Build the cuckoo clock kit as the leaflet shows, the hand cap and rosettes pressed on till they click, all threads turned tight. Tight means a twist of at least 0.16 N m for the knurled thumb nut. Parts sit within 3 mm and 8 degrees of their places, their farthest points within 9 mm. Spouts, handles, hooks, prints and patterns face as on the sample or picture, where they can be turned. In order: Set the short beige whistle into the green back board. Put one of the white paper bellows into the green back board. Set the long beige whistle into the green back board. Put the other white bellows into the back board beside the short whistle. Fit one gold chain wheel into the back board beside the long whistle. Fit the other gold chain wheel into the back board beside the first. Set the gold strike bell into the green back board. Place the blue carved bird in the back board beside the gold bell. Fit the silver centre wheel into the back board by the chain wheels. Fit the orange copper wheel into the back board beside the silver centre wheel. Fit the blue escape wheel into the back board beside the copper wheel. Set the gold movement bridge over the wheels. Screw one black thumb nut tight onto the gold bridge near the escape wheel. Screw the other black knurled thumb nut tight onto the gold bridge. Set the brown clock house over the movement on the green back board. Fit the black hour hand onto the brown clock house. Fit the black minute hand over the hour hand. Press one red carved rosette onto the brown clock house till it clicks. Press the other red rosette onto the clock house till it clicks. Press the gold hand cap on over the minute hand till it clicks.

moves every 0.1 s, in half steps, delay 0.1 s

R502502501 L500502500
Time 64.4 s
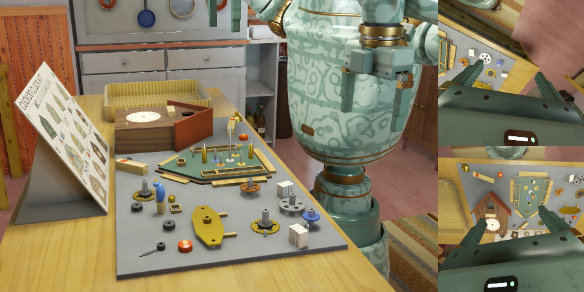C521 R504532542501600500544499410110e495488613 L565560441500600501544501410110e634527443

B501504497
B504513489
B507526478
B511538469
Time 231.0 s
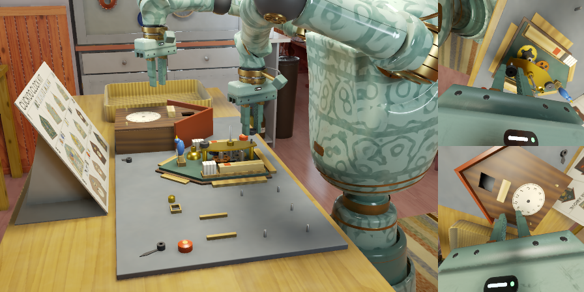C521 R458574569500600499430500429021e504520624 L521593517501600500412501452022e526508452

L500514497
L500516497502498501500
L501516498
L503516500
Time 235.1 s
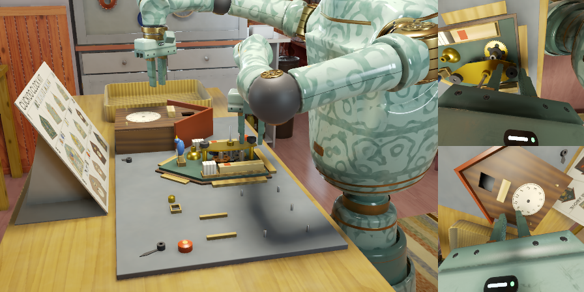C521 R458574569500600499430500429021e504520624 L521599516501600501598499481033e524550444

L502496501500454500500
L500500500500412500500e497470497
L500500500502392501500
L500502500500386500500
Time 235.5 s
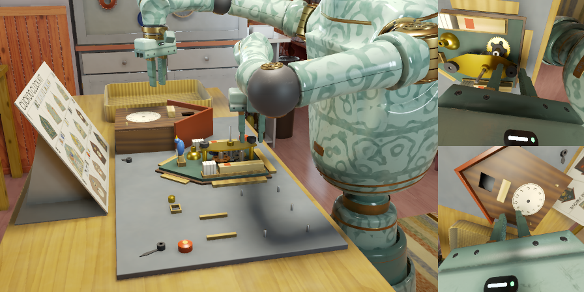C521 R458573569500600499430500429021e504520624 L521598517501600501597499524033e523544444

L500502500501386498500
L500500500501388498500
L503500500500386500500
L503502500500388500500
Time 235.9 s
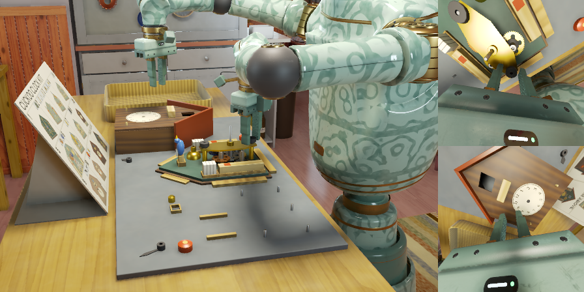C521 R458574569500600499430500429021e504520624 L521598516501600501547499588033e522535444

L502502501500388500500
L500502500500386500500e500464506
L500500500500386500500
L502502501501388498500
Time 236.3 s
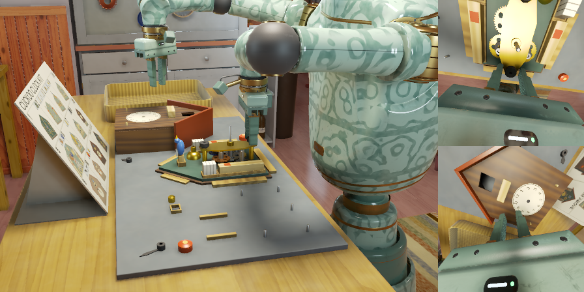C521 R458574569500600499430500429021e504520624 L521598516500600500466500594033e522527446

L502502501501388498500
L503500500500388500500
L501500498500386500500
L502502501501388498500
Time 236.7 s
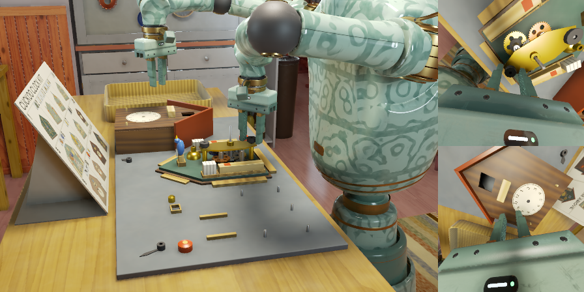C521 R458574569500600499430500429021e504520624 L521598516500600500412500547033e523520448

L502502501501388498500
L500502500500386500500
L503500500500388500500
L502500501501388498500
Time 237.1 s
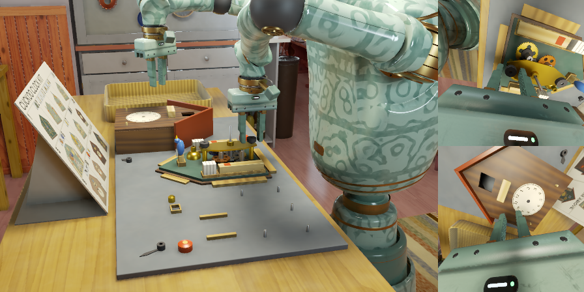C521 R458574569500600499430500429021e504520624 L521598516501600500410501457033e525509453

L502502501501388498500
L500502500501388498500
L503502500500388500500
L503502500500386500500
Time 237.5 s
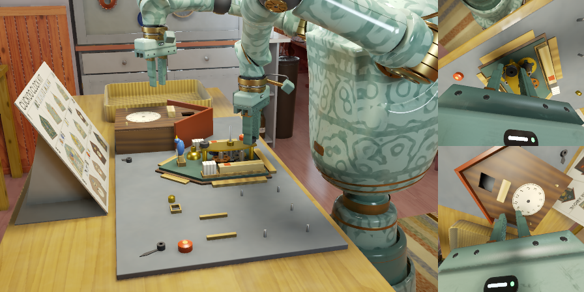C521 R458574569500600499430500429021e504520624 L521598517501600501471501404033e528500458

L502500501501386498500
L502500501501388498500
L502502501501390498500
L503502500500396500500e528458547
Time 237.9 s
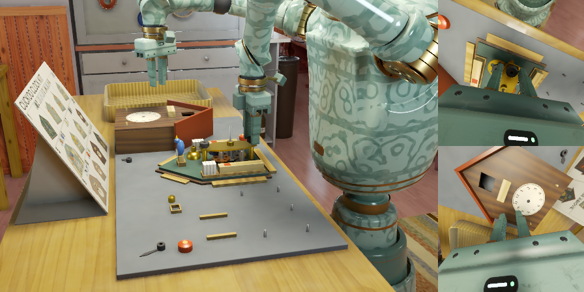C521 R458574569500600499430500429021e504520624 L521598517501600501552500415033e532491467

L501502498500434500500
L500502500500476500500
L500502500
L501502498500502500496
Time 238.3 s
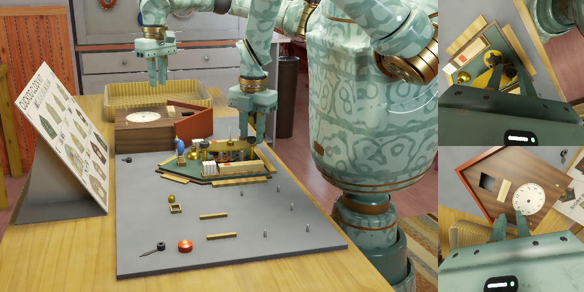C521 R458574569500600499430500429021e504520624 L521598517501600501582500442033e534488471

hold
L502502501500500500496
L502502501500500500496
hold
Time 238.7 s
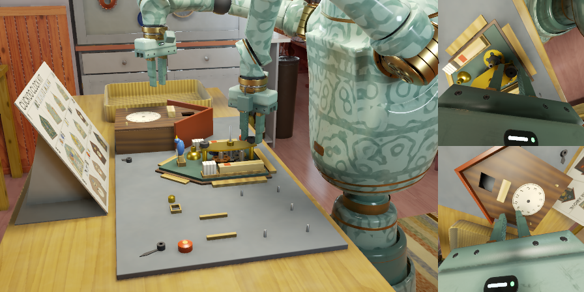C521 R458574569500600499430500429021e504520624 L521598517501600501581500442029e534488471

L501502498500500500496
L501502498500500500496
L500502500500500500496
hold
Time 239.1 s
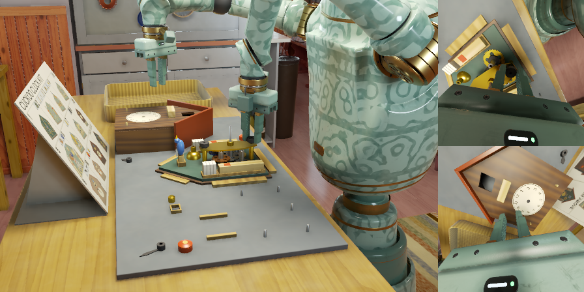C521 R458574569500600499430500429021e504520624 L521598516501600501581500442022e534488471

L500502500500500500496
L500502500500500500505
hold
L500502500500508500500
L500502500500546500500
L500502500500588500500
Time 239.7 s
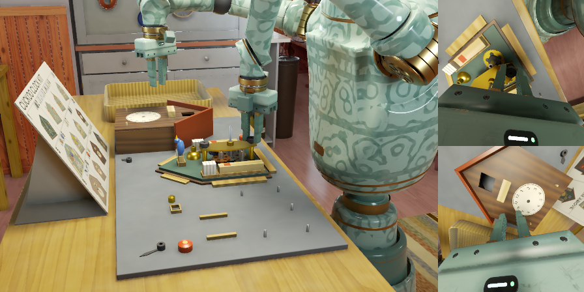C521 R458574569500600499430500429021e504520624 L521598516501600501578500437021e533490469

L500502500500610500500
L500502500502614501500
L499502502502612501500
L499502502500614503500
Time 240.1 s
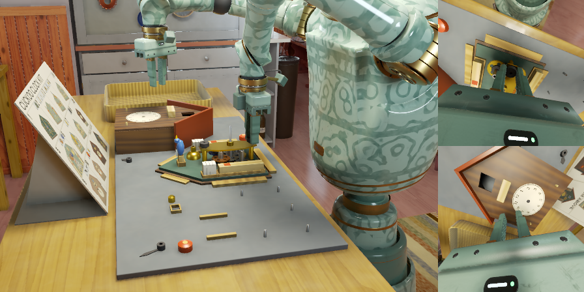C521 R458574569500600499430500428021e504520624 L521598516501600500510500400021e528499459

L499502502502614501500
L499502502500614500500
L499502502500614500500
L499502502502612501500
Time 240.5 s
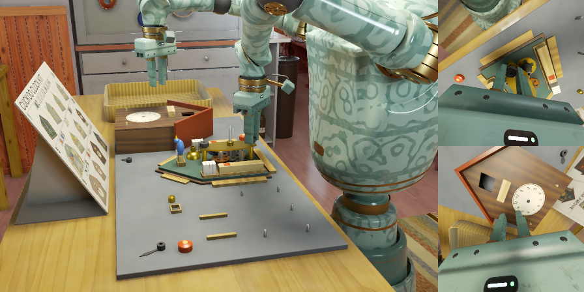C521 R458574569500600499430500429021e504520624 L521598516501600500432501426021e525508453

L500502503502612501500
L502502501502614501500
L502502501502614501500
L502502501499612502500
